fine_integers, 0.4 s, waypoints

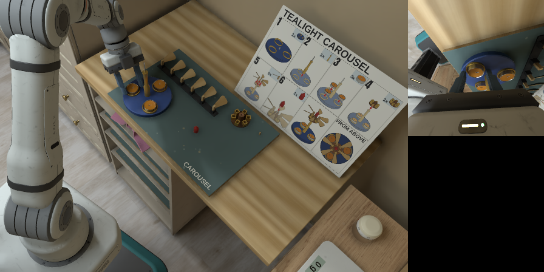R 502 131 49, -16 -40 -90, 93 -38 0, 47. Camera 3 -403 938, 46 25 -85, 56 -83 7
50191,13095,4910,23605,15899,-5355,4678

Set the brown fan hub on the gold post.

50204,13093,5877,23602,15906,-5349,4844
